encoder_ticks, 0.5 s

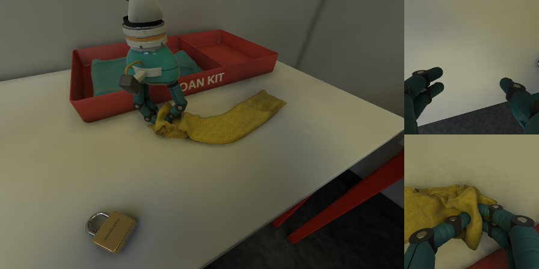R joints 81 52 -90 100 83 -68 27, 439 -170 817, 0 -1 -100, 78 63 0, 3, tips 0 -9 143, 12 11 145, -12 11 146. L joints 60 64 -38 118 82 -97 119, 424 219 987, 15 -10 -98, -52 -85 1, 78, tips 0 48 146, 12 -47 147, -12 -47 147. Torso joints 487. Base. Head -40 45. Camera 170 -52 1047, 54 -46 -71, -64 -77 0
2969,2644,1023,3182,2988,1275,2350,3,0,-9,143,12,11,145,-12,11,146,2729,2776,1617,3388,2978,944,3406,78,0,48,146,12,-47,147,-12,-47,147,487,0,0,2048,1592,2560

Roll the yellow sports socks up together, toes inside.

2969,2677,1013,3228,2956,1324,2376,1,0,2,138,12,2,142,-12,1,142,2732,2777,1618,3391,2979,943,3408,78,0,48,146,12,-47,147,-12,-47,147,486,0,0,2048,1592,2560
